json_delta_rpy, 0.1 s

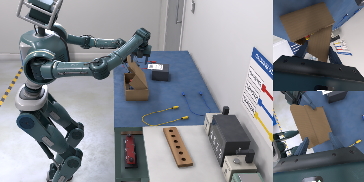R 562 -65 244, -4 42 -91, 98 -18 -12, 68. L 545 92 122, 33 -83 -45, 79 -2 62, 64. Base. Camera 369 -1657 1003, 10 85 -51, 99 -10 2

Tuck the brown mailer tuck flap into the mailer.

{"right": {"position": {"x": 3.5, "y": 23.5, "z": -1.6}, "rotation": {"roll": -0.8, "pitch": 1.1, "yaw": 2.6}}, "left": {"grip": 0.45}}
